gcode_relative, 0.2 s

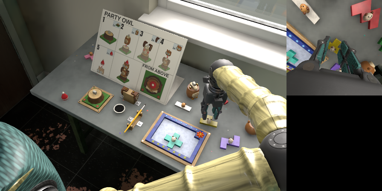R 736 -367 831, 0 -1 -100, 54 -84 0, 34. Base. Camera 33 -471 1709, 56 33 -76, 51 -86 0

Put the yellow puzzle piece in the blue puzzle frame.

G91 G1 X-1.2 Y-0.6 Z-13.3 A0.0 B0.1 C0.5 S33.9
